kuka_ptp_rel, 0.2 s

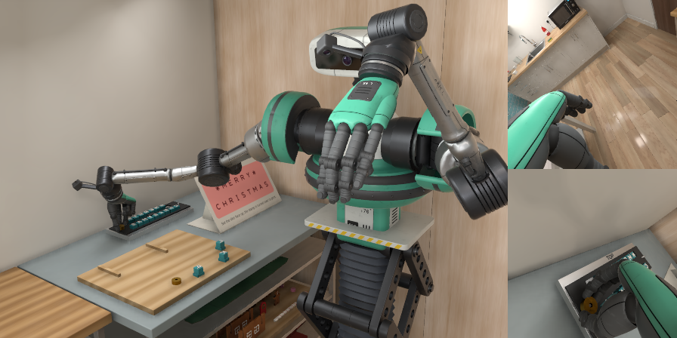R joints 1 57 32 51 10 -96 100, 160 -798 37, 0 1 -100, -87 -49 -1, 17, tips 16 30 124, 24 59 125, 6 63 125, -10 41 57, -21 40 52. L joints 91 30 -31 77 46 -113 21, 562 248 494, 0 0 -100, -100 0 0, 96, tips 15 12 123, 21 -106 124, 4 -106 125, -13 -107 122, -28 -104 102. Torso joints 343. Base. Camera 1192 578 728, -75 -59 -29, -61 79 -3

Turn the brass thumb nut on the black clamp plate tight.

R: PTP_REL {A1 9.55, A2 2.93, A3 -8.50, A4 -10.00, A5 1.72, A6 -0.97, A7 6.21}
R: GRIP(1.8)
R: SET_thumb({thumb_x -1.8, thumb_y -9.3, thumb_z 3.3})
R: SET_index({index_x 0.7, index_y 5.4, index_z 2.5})
R: SET_middle({middle_x 0.1, middle_y 3.9, middle_z 2.0})
L: PTP_REL {A1 0.13, A2 0.01, A3 0.04, A4 -0.03, A5 0.02, A6 -0.09, A7 -0.03}
